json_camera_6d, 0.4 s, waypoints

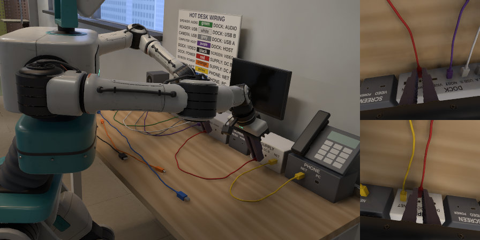R 261 120 1113, 35 74 57, -57 -32 76, 11. L 108 34 1320, 36 74 57, -57 -32 76, 11. Base. Camera 1284, 6 -94 -34
{"right": {"position": [0.261, 0.120, 1.113], "rotation": [-0.745, 0.592, -0.308, -0.566, -0.315, 0.762], "gripper": 0.011}, "left": {"position": [0.108, 0.034, 1.320], "rotation": [-0.741, 0.598, -0.307, -0.570, -0.316, 0.759], "gripper": 0.011}, "base": [0.000, 0.000, 0.000]}

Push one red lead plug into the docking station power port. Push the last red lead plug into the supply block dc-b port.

{"right": {"position": [0.266, 0.118, 1.119], "rotation": [-0.745, 0.592, -0.308, -0.566, -0.316, 0.762], "gripper": 0.000}, "left": {"position": [0.117, 0.034, 1.322], "rotation": [-0.741, 0.598, -0.307, -0.569, -0.316, 0.759], "gripper": 0.000}, "base": [0.000, 0.000, 0.000]}
